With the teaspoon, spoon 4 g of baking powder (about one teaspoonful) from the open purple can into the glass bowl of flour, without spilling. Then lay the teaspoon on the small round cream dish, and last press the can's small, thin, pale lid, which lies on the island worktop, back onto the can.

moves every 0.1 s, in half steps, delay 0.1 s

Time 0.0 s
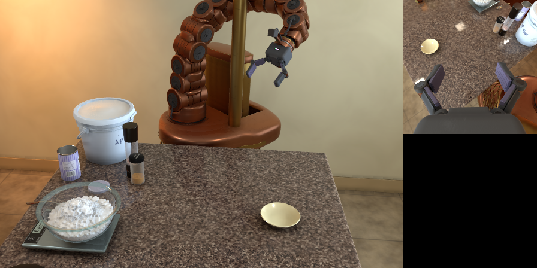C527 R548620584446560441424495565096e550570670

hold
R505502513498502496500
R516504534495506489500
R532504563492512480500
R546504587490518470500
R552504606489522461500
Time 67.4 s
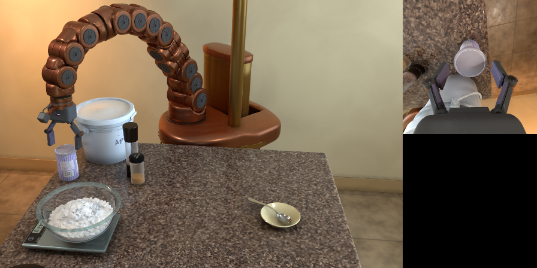C527 R395665553497599490403499524081e430578602

R500512500
R500510500
hold
R500502500
hold
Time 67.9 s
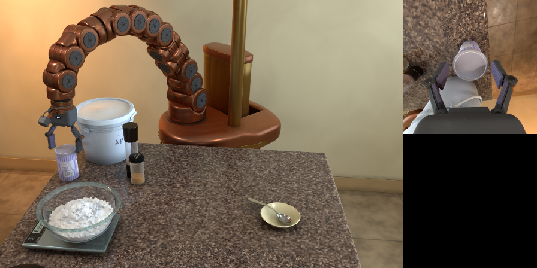C527 R395667553497599490403499524081e430579602

hold
R500500500500500500485
hold
hold
hold
hold
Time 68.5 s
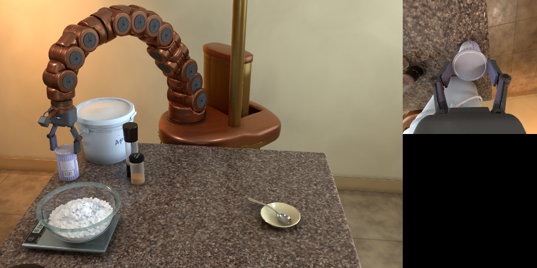C527 R395667553497599490403499524068e430579602

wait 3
R500498500
R500496500
R500490500
R500486500
R498488501
R498492501
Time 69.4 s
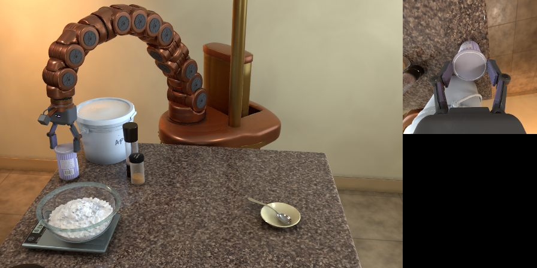C527 R395665553497599490403499524068e430579602

hold
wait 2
R500500500
R500504500
R500508500
R501510502
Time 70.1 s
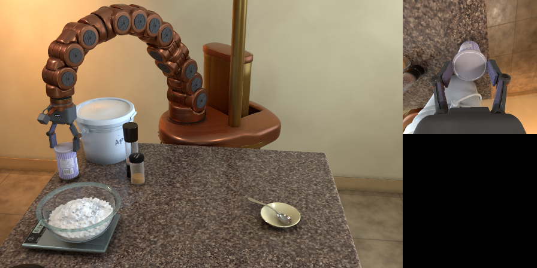C527 R395665553497599490403499524068e430579602

R501508502
R500504500
hold
R500502500500500500515
hold
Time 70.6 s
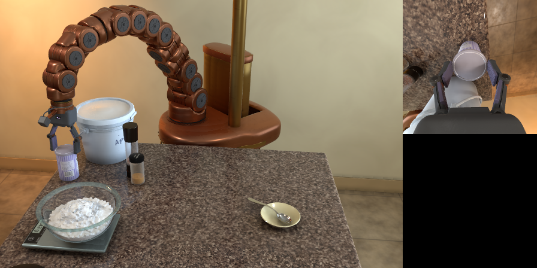C527 R395667553497599490403499524068e430579602

hold
hold
R500498500
R500488500
R500474500
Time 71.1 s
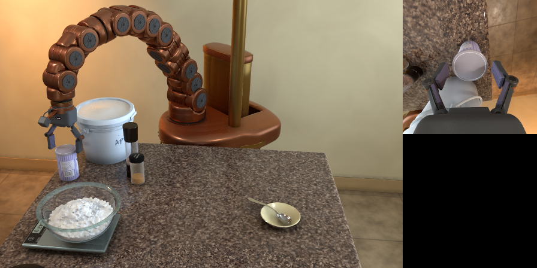C527 R395667553497599490403499524083e430579602

R503454497496500502500
R509438494492498501506
R518426486484496502500
R524424479478494505511
R528420478474492506500
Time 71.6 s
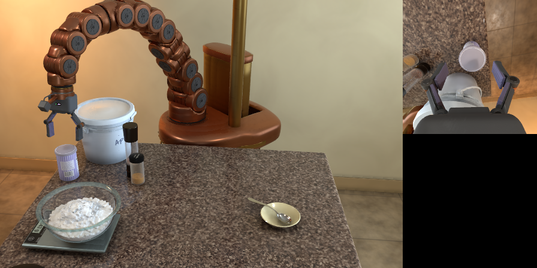C527 R397652551495598481403500523091e435570609

R528422478474492504503
R521442483478494505500
R514462488486498502500
R509480494494498500500
hold
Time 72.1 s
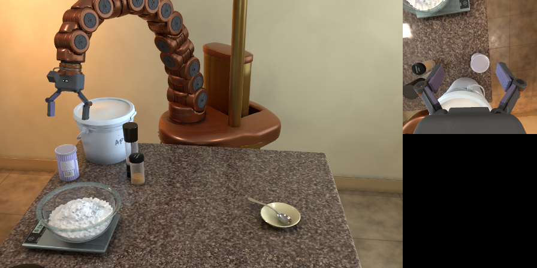C527 R403636546493593464402499518096e441563617

hold
hold
hold
hold
hold
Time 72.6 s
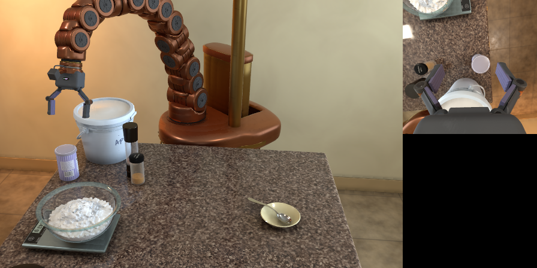C527 R403636546493593464402499517096e440563617

hold
hold
hold
hold
hold
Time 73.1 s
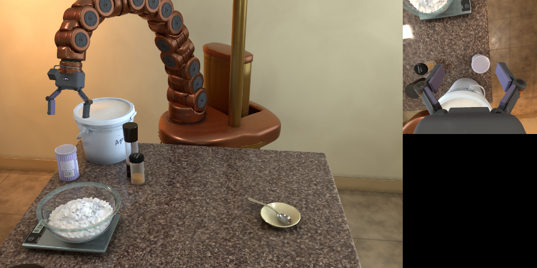C527 R403636546493593464402499517096e440563617

done
